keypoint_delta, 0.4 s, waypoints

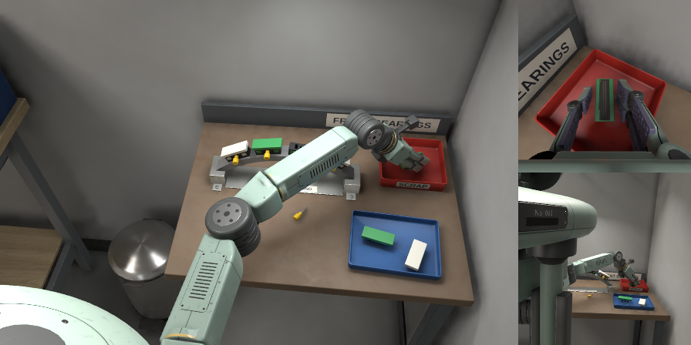R 360 945 823, 65 71 28, 40 1 -92, 41. Camera 1837, -3 77 64, 100 4 0

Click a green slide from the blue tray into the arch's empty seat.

R480455481516499479500499473
